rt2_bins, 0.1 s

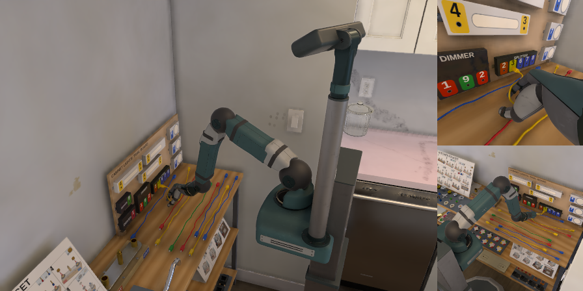R 660 -87 877, 49 37 -79, 65 -76 4, 16, tips 15 26 124, 16 68 125, 6 44 73. Camera -151 1131 1940, 36 -81 -47, -91 -41 0

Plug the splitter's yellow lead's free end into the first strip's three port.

0 124 125 132 128 128 127 214 128 128 128 128 128 128 128 128 128
